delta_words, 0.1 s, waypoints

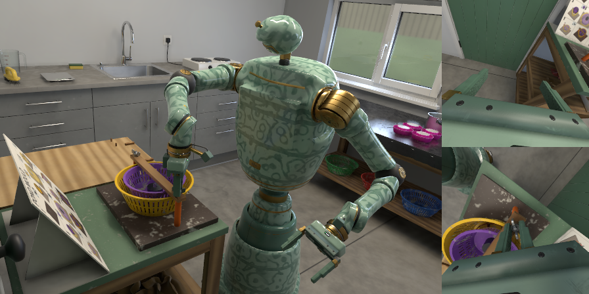R -80 529 871, 0 100 1, -9 1 -100, 17. L 280 643 730, -76 48 -43, -55 -13 82, 110. Base. Camera 677, 4 40 92, 100 -9 0

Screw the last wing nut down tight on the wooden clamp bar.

R down 2 cw 13 close 9 L down 1 near 1 tipaway 0 B500501500
